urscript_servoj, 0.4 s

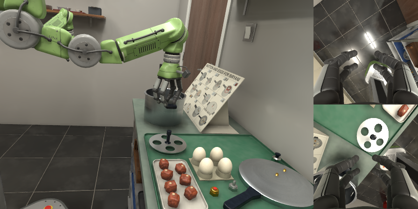R joints 28 -18 81 49 122 146 -83, 445 -389 163, 1 0 -100, -100 6 -1, 30, tips 18 -23 146, 18 23 147, -18 23 146, -18 -23 146. L joints 33 -18 79 57 132 135 -153, 465 436 193, 19 7 -98, 33 -94 0, 40, tips 18 28 147, 18 -28 146, -18 -28 146, -18 28 146. Torso joints 792. Base. Camera -147 -869 409, 70 63 -33, 69 -72 10
servoj([0.4890, -0.3216, 1.4177, 0.8614, 2.1302, 2.5448, -1.4490]) # right
rq_move(194) # right
set_thumb([0.018, -0.023, 0.146]) # right
set_index([0.018, 0.023, 0.147]) # right
set_middle([-0.018, 0.023, 0.146]) # right
set_ring([-0.018, -0.023, 0.146]) # right
servoj([0.5831, -0.3082, 1.3773, 0.9901, 2.3115, 2.3570, -2.6745]) # left
rq_move(175) # left
set_thumb([0.018, 0.028, 0.147]) # left
set_index([0.018, -0.028, 0.146]) # left
set_middle([-0.018, -0.028, 0.146]) # left
set_ring([-0.018, 0.028, 0.146]) # left
set_torso([0.792])
set_base([0.000, 0.000, 0.0000])

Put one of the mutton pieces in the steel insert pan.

servoj([0.7872, -0.4580, 1.5064, 0.8900, 2.1472, 2.5108, -2.0382]) # right
rq_move(193) # right
set_index([0.018, 0.024, 0.147]) # right
set_middle([-0.018, 0.023, 0.147]) # right
set_ring([-0.018, -0.024, 0.147]) # right
servoj([0.5820, -0.3131, 1.3986, 0.9723, 2.3127, 2.3538, -2.6717]) # left
rq_move(174) # left
set_index([0.018, -0.028, 0.147]) # left
set_middle([-0.018, -0.028, 0.147]) # left
set_ring([-0.018, 0.028, 0.147]) # left
set_torso([0.789])
